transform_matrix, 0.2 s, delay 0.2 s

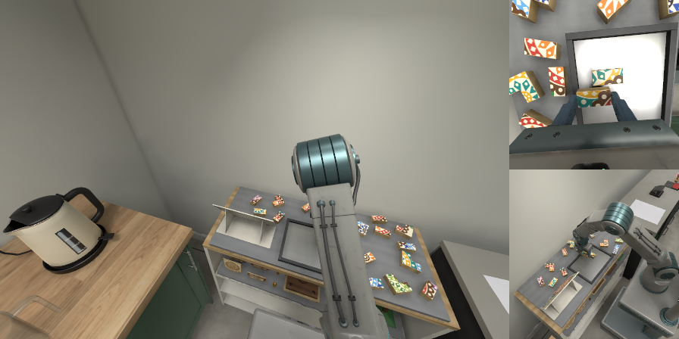R 522 34 873, 0 -15 -99, -100 3 0, 58. Base. Camera 6 174 1555, 75 22 -62, 28 -96 0
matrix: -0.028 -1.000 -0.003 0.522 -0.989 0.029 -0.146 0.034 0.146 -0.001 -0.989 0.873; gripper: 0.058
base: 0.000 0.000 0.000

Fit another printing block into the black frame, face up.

matrix: -0.028 -1.000 -0.002 0.522 -0.989 0.028 -0.145 0.033 0.145 -0.002 -0.989 0.860; gripper: 0.048
